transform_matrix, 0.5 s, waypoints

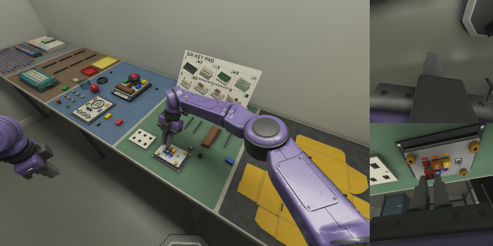R 508 90 75, -38 21 -90, -50 -86 1, 14. L 331 440 151, 0 0 -100, -77 -64 0, 0. Base. Camera 128 2 638, 66 1 -75, 2 -100 0
right matrix: 0.779 -0.503 -0.376 0.508 -0.457 -0.864 0.210 0.090 -0.430 0.008 -0.903 0.075; gripper: 0.014
left matrix: 0.644 -0.765 0.004 0.331 -0.765 -0.644 -0.003 0.440 0.005 -0.001 -1.000 0.151; gripper: 0.000
base: 0.000 0.000 0.000

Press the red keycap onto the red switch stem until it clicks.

right matrix: 0.779 -0.508 -0.369 0.508 -0.459 -0.862 0.216 0.097 -0.427 0.001 -0.904 0.070; gripper: 0.011
